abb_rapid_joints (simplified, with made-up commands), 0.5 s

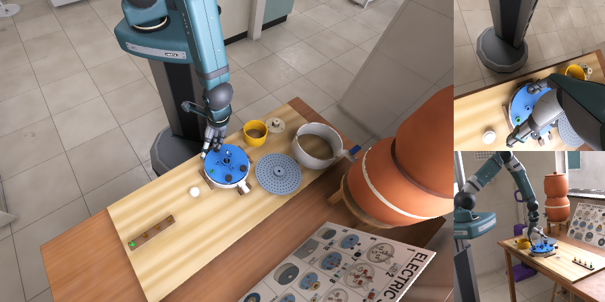R joints -48 43 116 21 -120, 370 288 119, 59 -13 -80, -78 17 -60, 96, tips 15 -12 123, 24 106 124, 7 107 125. Torso joints 728. Base. Camera 732 419 748, -51 -10 -86, -23 97 2
MoveAbsJ [-47.8,43.2,116.3,20.7,-119.7], v10, fine, tool0;
g_MoveTo 96.0;
Set_thumb [15.2,-12.2,123.0];
Set_index [24.0,105.9,124.0];
Set_middle [6.6,107.0,124.8];
Set_torso [728.0];
Set_base [0.0,0.0,0.0];

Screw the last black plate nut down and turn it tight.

MoveAbsJ [-47.4,45.6,115.3,19.2,-114.1], v20, fine, tool0;
Set_thumb [15.0,-13.0,122.8];
Set_index [24.0,106.0,123.7];
Set_middle [6.5,106.7,124.8];
